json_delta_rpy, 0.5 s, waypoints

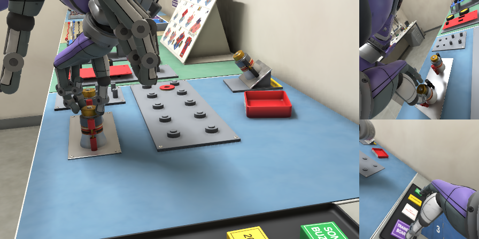R 450 -316 210, 0 0 -100, 100 0 0, 96, tips 15 -12 123, 21 106 124, 4 106 125, -13 107 122. L 455 35 69, 0 0 -100, 75 -66 0, 31, tips 15 -24 125, 24 -70 126, 6 -69 125, -10 -40 66. Base. Camera 457 -709 302, 20 92 -34, 97 -22 -4

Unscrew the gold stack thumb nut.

{"right": {"position": {"x": 0.1, "y": 0.2, "z": 0.4}}, "left": {"position": {"x": 0.0, "y": 0.0, "z": -0.9}, "rotation": {"roll": 0.0, "pitch": 0.0, "yaw": -0.5}, "grip": 0.16, "thumb": {"thumb_x": 0.0, "thumb_y": -7.3, "thumb_z": 0.0}, "index": {"index_x": 0.0, "index_y": 8.0, "index_z": 0.0}, "middle": {"middle_x": 0.0, "middle_y": 5.5, "middle_z": 0.0}, "ring": {"ring_x": 0.2, "ring_y": 0.0, "ring_z": 0.4}}, "base": {"forward": 0.1, "left": 0.0, "turn_left": 0.0}}
